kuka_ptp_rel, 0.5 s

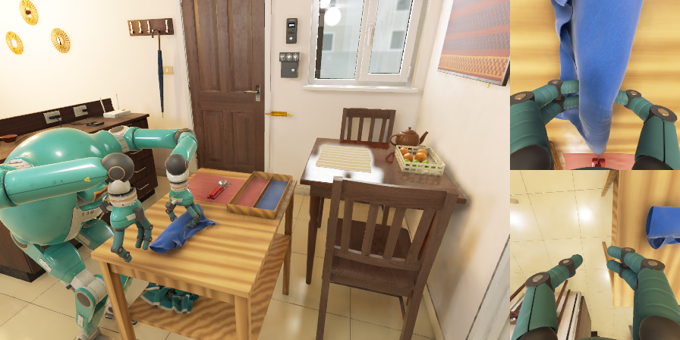R joints 131 77 -86 87 106 -94 -50, 576 -281 879, -1 0 -100, 1 100 0, 35, tips 0 -27 146, 12 25 146, -12 25 146. L joints 123 37 -77 80 -87 90 -112, 555 -14 782, 1 0 -100, -100 5 -1, 34, tips 0 26 130, 12 -25 131, -12 -25 131. Torso joints 293. Base. Camera 1064 -749 1356, -28 88 -39, 95 30 -1

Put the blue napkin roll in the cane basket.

L: PTP_REL {A1 1.07, A2 0.24, A3 0.68, A4 -0.16, A5 0.84, A6 1.20, A7 -0.07}
L: GRIP(19.4)
